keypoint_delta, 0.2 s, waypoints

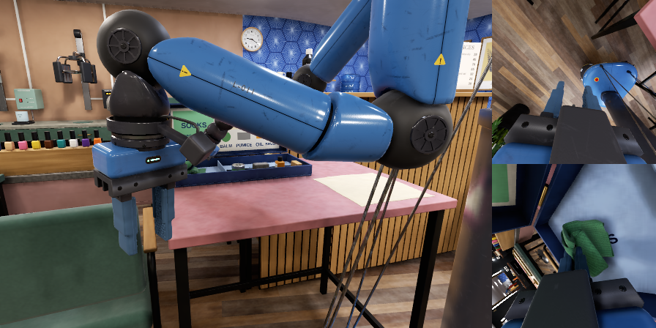R -211 261 1016, -62 77 16, 75 64 -18, 9. L -129 177 328, -6 100 5, 68 0 74, 38. Base. Camera 309, 0 25 97, 100 0 0

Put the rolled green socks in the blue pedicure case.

R500501499484484505518514497 L500499499497501496505501505 B500500500
